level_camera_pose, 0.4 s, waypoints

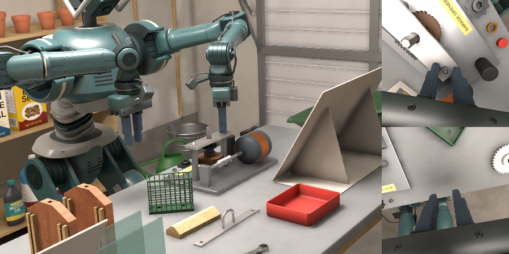R -172 463 1542, 1 100 0, -63 0 -78, 24. L 62 496 1723, 0 100 0, 6 0 100, 21. Base. Camera 625, -2 27 96, 100 6 0
R457616636501600500437500422024 L516624681500600500506500600021 B500500500

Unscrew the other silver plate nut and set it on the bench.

L516624681500600500527500596000
